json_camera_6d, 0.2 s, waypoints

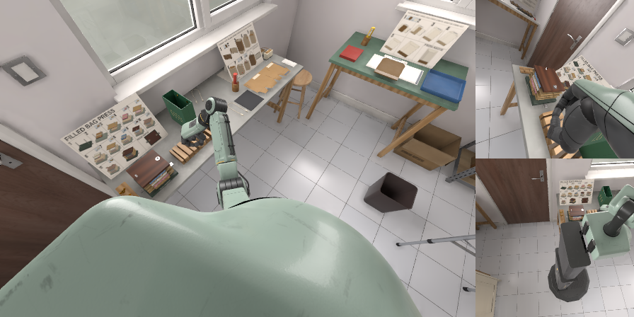R -213 -65 878, -3 51 86, -100 4 -7, 0, tips 22 48 128, 25 63 131, 8 53 78, -13 51 69. Base. Head 34 60. Camera 1661, 0 -50 -86
{"arm": {"position": [-0.213, -0.065, 0.878], "rotation": [0.071, 0.860, -0.505, -0.997, 0.044, -0.066], "gripper": 0.000, "thumb": [0.022, 0.048, 0.128], "index": [0.025, 0.063, 0.131], "middle": [0.008, 0.053, 0.078], "ring": [-0.013, 0.051, 0.069]}, "base": [0.000, 0.000, 0.000], "head": [0.599, 1.042]}

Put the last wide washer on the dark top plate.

{"arm": {"position": [-0.215, -0.063, 0.876], "rotation": [0.072, 0.862, -0.501, -0.997, 0.046, -0.063], "gripper": 0.000, "thumb": [0.023, 0.051, 0.127], "index": [0.026, 0.059, 0.129], "middle": [0.008, 0.053, 0.078], "ring": [-0.013, 0.051, 0.069]}, "base": [-0.025, 0.000, 0.026], "head": [0.599, 1.042]}
